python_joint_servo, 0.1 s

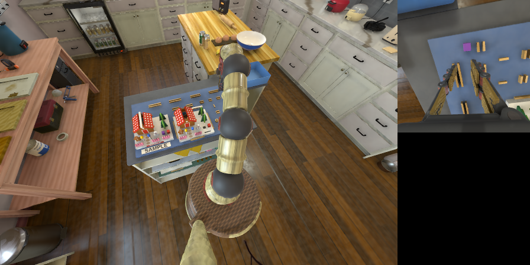R joints 43 45 19 52 0 64 -106, 597 -525 82, -1 0 -100, -89 45 0, 36. Torso joints 221. Base. Camera 31 144 837, 39 -31 -87, -62 -79 0
arm.servo_j([0.746, 0.788, 0.332, 0.909, -0.006, 1.109, -1.844])
arm.gripper.move(0.036)
torso.move(0.221)
base.move(0.000, 0.000, 0.000)

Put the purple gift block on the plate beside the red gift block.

arm.servo_j([0.748, 0.781, 0.329, 0.910, -0.005, 1.118, -1.845])
